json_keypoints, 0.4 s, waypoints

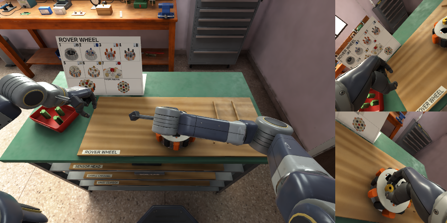R 450 3 96, -1 1 -100, 99 -16 -1, 18, tips 15 30 124, 24 63 125, 6 63 125, -10 42 56, -22 42 51. L 474 297 173, 0 0 -100, -96 26 0, 17, tips 15 -25 124, 15 -69 126, 6 -43 74, -10 -40 66, -21 -39 59. Base. Head 0 52. Camera 108 1 637, 61 0 -79, 0 -100 0
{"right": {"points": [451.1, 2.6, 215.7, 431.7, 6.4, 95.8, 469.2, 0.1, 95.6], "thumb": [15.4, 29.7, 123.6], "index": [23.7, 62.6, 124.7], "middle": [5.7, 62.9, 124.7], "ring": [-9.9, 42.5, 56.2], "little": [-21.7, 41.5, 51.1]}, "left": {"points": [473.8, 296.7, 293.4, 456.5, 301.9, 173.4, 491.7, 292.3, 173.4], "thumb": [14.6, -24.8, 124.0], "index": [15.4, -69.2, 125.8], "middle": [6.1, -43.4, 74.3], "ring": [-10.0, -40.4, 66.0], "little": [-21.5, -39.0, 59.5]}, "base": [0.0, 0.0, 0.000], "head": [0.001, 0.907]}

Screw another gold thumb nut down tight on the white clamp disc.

{"right": {"points": [451.1, 3.6, 216.4, 431.6, 9.6, 96.4, 470.1, -2.5, 96.4], "thumb": [15.2, 27.6, 123.8], "index": [23.7, 64.8, 124.6], "middle": [5.8, 64.7, 124.9], "ring": [-10.2, 41.9, 56.2], "little": [-20.6, 39.7, 52.7]}, "left": {"points": [474.2, 296.8, 293.1, 456.3, 302.3, 173.1, 492.5, 292.2, 173.1], "thumb": [14.6, -25.7, 123.9], "index": [15.3, -69.0, 125.7], "middle": [6.0, -43.5, 74.6], "ring": [-10.1, -39.6, 66.3], "little": [-21.3, -39.1, 60.0]}, "base": [0.1, 0.2, 0.000], "head": [0.018, 0.901]}
